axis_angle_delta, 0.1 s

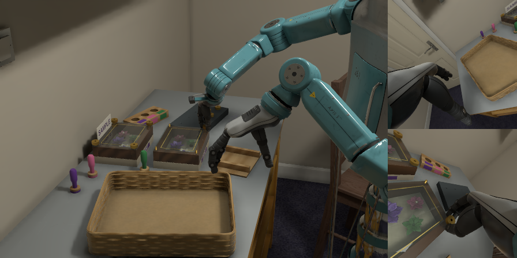R 490 -398 859, 0 0 -100, 12 -99 0, 16, tips 10 32 124, 24 61 124, 6 65 125. L 478 233 1056, 0 0 -100, -100 0 0, 96, tips 15 12 123, 21 -106 124, 4 -106 125. Base. Camera 647 1108 1547, -7 -91 -42, -100 8 -1

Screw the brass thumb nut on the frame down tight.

right position: 0.0 -0.1 0.0; rotation: -0.01 0.01 -1.00 28.2; gripper: 0.0; thumb: 0.7 2.1 -0.7; index: -0.2 -0.6 -0.2; middle: 0.0 -1.0 -0.4
left position: 0.0 0.0 0.0; rotation: -0.97 0.04 -0.26 0.1
base: 0.0 0.0 0.0
